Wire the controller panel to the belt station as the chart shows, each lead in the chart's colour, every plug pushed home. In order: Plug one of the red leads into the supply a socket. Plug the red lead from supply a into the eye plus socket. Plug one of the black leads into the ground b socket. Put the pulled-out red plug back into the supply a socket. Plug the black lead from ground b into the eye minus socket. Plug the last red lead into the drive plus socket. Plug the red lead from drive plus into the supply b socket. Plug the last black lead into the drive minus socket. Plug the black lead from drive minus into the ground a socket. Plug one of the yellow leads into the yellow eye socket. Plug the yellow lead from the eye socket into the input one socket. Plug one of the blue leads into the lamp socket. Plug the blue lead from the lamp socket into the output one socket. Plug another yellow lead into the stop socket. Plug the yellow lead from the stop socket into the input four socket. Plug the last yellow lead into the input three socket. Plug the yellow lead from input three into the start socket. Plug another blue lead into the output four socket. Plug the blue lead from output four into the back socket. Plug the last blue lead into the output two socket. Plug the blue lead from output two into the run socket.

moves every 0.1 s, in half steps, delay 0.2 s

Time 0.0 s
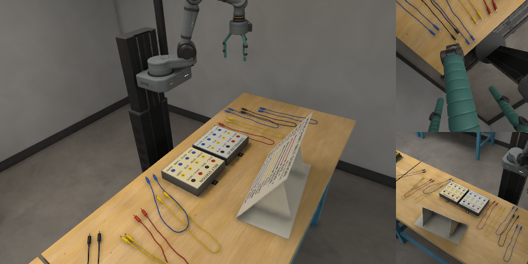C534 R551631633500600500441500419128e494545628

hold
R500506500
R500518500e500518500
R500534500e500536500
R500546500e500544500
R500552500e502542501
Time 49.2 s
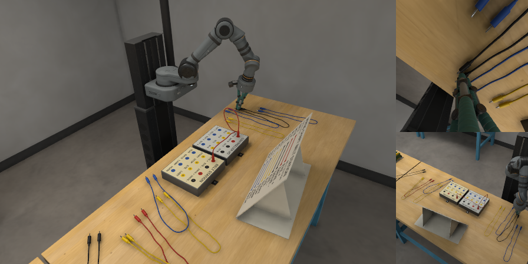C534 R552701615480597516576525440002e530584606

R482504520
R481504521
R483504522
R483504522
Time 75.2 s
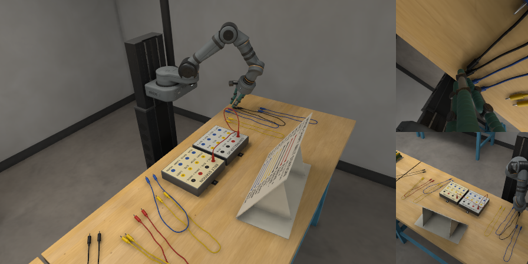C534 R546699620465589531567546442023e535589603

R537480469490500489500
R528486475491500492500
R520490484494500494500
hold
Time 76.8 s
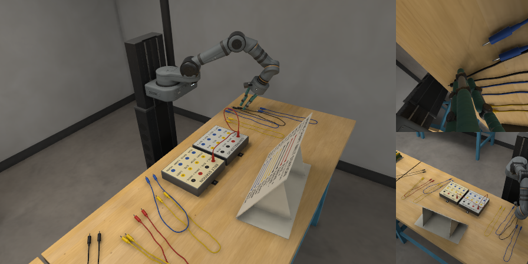C534 R561702617457588522578548460024e546601607

R480502506
R478502507
R483504508
R490506505
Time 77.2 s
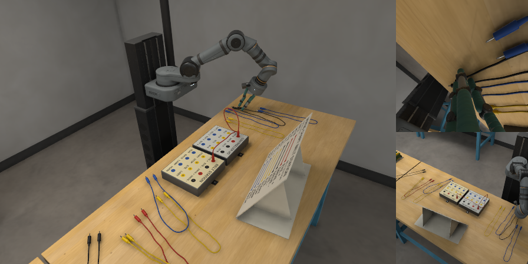C534 R558702617457588522578548460024e545600607

hold
R493506503
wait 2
R493506503501500503476
hold
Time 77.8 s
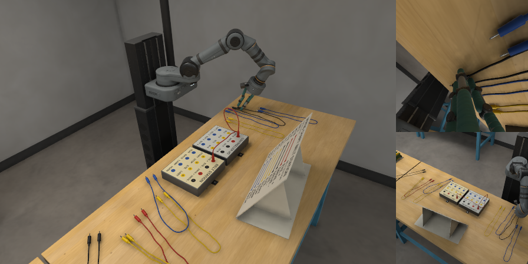C534 R557702618458588521579547460024e544598607

hold
hold
R497504501502500501500
hold
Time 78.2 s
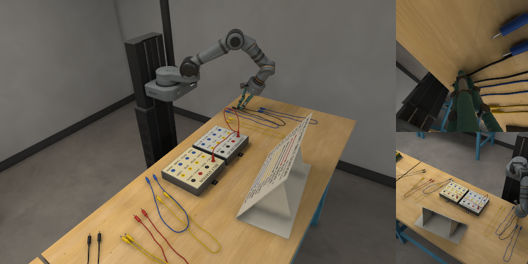C534 R556703618457588521578548460015e544599607

hold
hold
hold
hold
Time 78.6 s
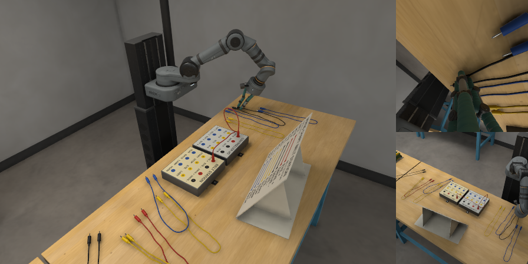C534 R556703618457588522578548460014e544599607

R499494502502498494500
R497482501504498486500
R497466493506498476500
R492454483508498469500
R483452460510500466500e408432450
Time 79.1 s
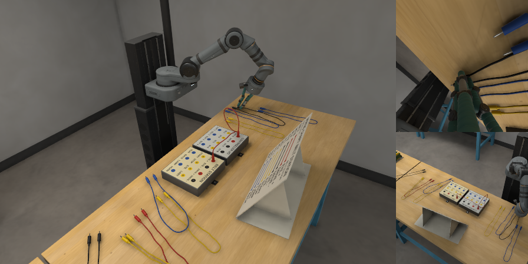C534 R556700618463590523582543462014e538591605

R475454439510500466500e398442436
R469456420510502466500
R467458412509502468500
R466460409506502468500
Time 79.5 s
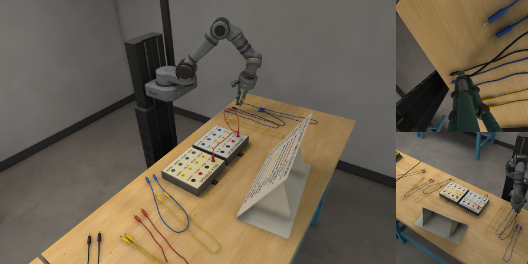C534 R552691610485595528590525465013e522580597

R465460408505504470500
R464460409505506470500
R465460408504506469500
R466460409500506471500
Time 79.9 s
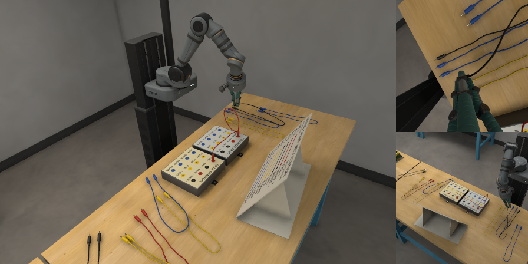C534 R545682590510594533593503463013e499572584

R466460409496506473500
R466460409495508475500
R465462411493508474500
R466468409490508475500
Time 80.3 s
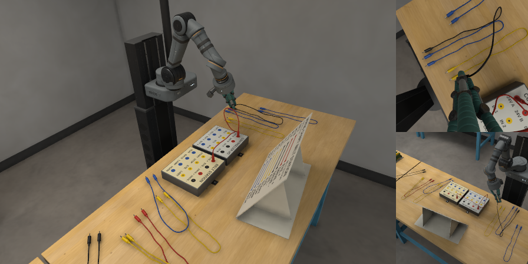C534 R537673570532589531589482458014e480569577

R466476406488508475500
R465486403485508476500
R465496403479506477500
R465502401476506478500
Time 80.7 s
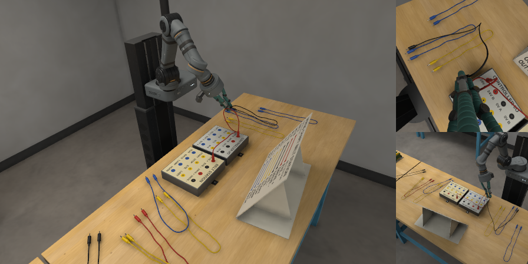C534 R529666550551583523581463455014e466569572

R465504401476506478500
R463502399475506476500
R463504402472504477500
R466510406472504477500
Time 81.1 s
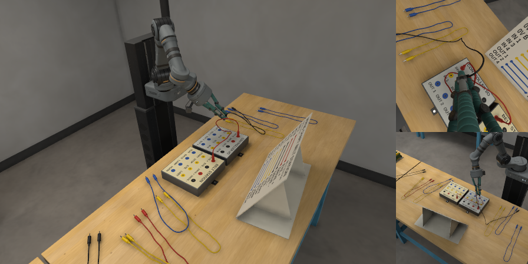C534 R520666526567574506570440461014e455572561

R472520415470502476500
R483542439469500478500
R492558461471500479500
R504564476473500483500
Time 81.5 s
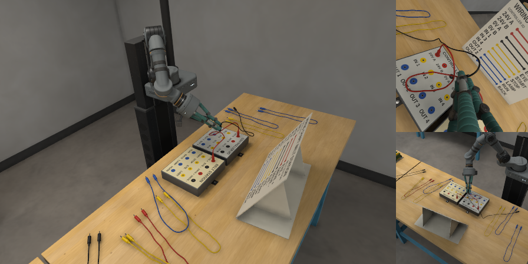C534 R513670506579561491557422475014e448580548

R513558487480500487500
R517542492490500493500
R518524495
hold
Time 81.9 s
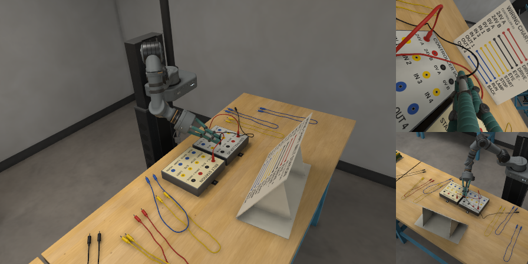C534 R514682501585549482547413489013e448593536

hold
hold
hold
hold
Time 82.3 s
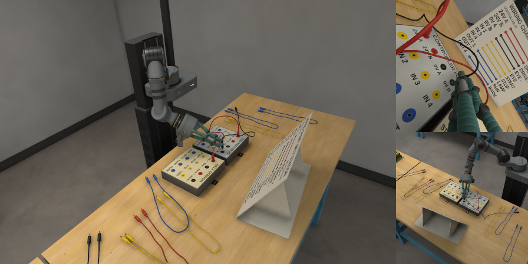C534 R516684500585549481547413489013e449594536

R501504498501500503500
R501508498502500508500
R500510500
R500508500
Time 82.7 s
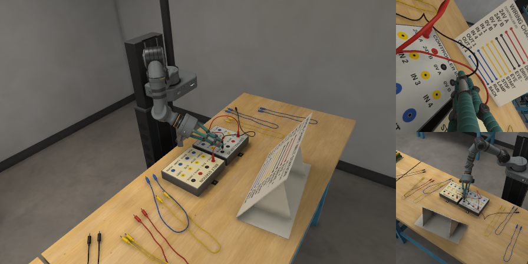C534 R516685500585550482549413489013e450593536

R500508500
R500508500
R500510500
R500510500
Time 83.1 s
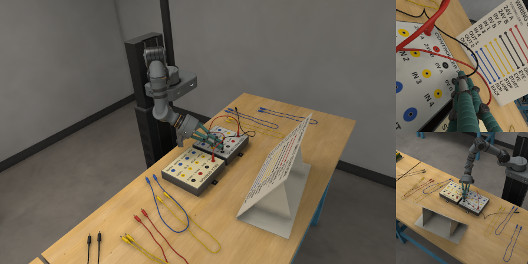C534 R516687500584552482551414489013e450594536

hold
hold
hold
R500506500503500514500
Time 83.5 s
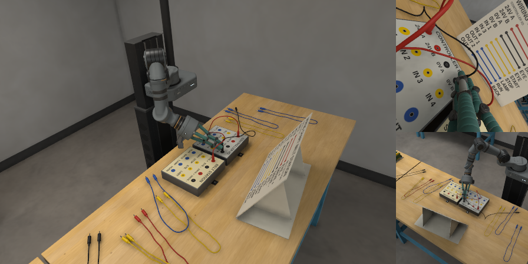C534 R516688500584551482550414489013e450595535

R500506500507500526500
R500506500506500530500
R499504502506500530500
R499504502506502528500
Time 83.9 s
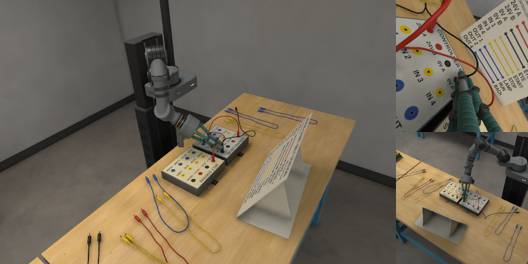C534 R516688500579559483557419487014e452592537

R500506500505502525500
R498512499504500512500
R498520499501500498500
R496524499
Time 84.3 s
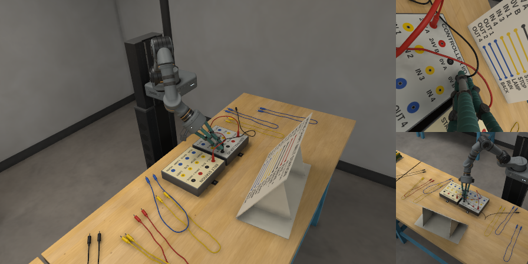C534 R516688500565575486573433484014e458585543

R497524501
R500516500
R501516498
R501508498
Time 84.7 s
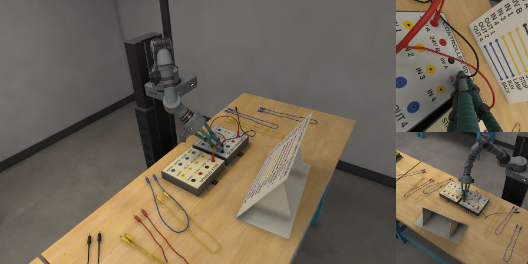C534 R516689500567573486571431485014e458587542

R500502500
R500498500
hold
hold
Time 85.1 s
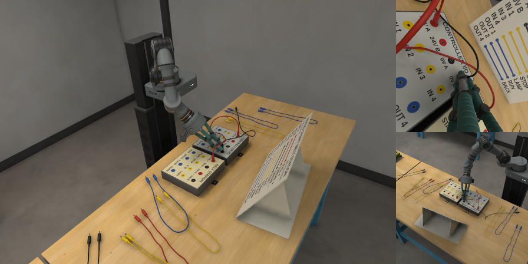C534 R516689500566574486572433484014e458586542

hold
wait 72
R500498500500500500510
hold
hold
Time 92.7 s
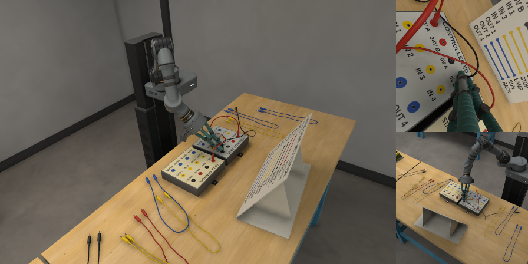C534 R516689500566574486572433484014e458586543

hold
R500500500
R497494501
R493486503
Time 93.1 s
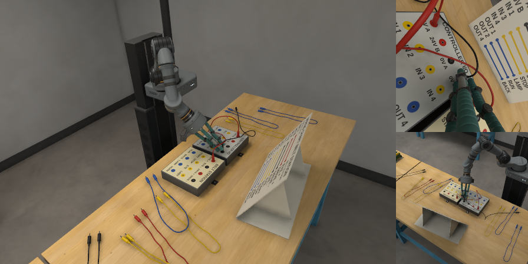C534 R516689500566574486572433484024e458586543

R486474503
R481460504
R480450509503502502500
R484444518508506505500
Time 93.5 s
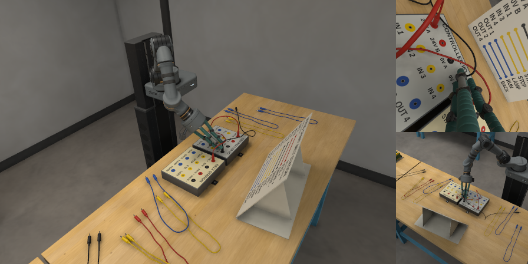C534 R514685501566574486572433484024e456582546

R490438530517508506500
R495436540525512509500
R503446550530514512500
R516462560532516514500
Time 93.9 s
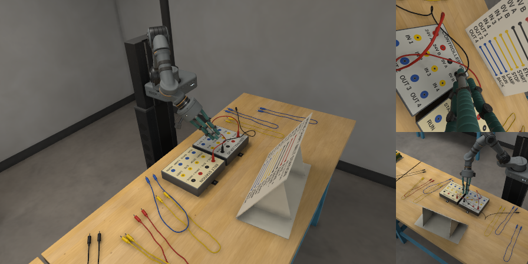C534 R511672505562578489574437474024e454574557

R530478572533516515500
R543490585533514515500
R551496590532514514500
R553498594530514512500
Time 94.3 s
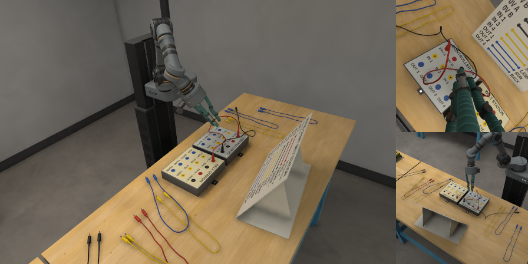C534 R514664517555584500574451454024e458570564

R554500597528514511500
R553500594526512512500
R550508592523512515500e535498523
R547518593520512518500
